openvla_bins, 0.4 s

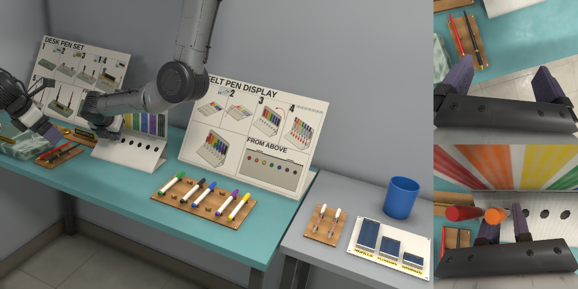R -337 -39 1351, 7 40 91, 98 16 -15, 23. L -474 -39 1169, 40 56 73, 64 40 -66, 94. Base. Camera 689, 7 -88 -46

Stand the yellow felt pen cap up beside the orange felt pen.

157 129 67 88 124 141 63 128 128 128 128 128 128 254 128 128 128
